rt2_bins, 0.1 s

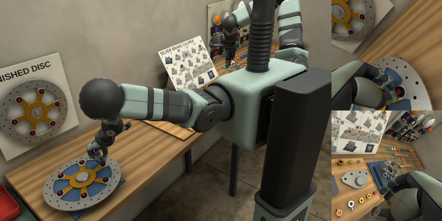R 453 -298 1072, 0 0 -100, 62 -79 0, 23, tips 13 21 104, 20 58 105, 5 57 105, -9 34 55. L 355 451 915, -1 0 -100, -85 -53 1, 4, tips 13 -31 105, 20 -47 106, 5 -47 106, -9 -34 56. Base. Camera -409 618 1511, 75 -45 -49, -55 -83 -8

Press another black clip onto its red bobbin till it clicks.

0 128 128 128 128 128 128 181 128 128 128 128 128 128 128 128 128 128 128 128 129 128 126 128 128 128 243 128 128 128 128 128 128 128 128 128 128 128 128 128 128 128
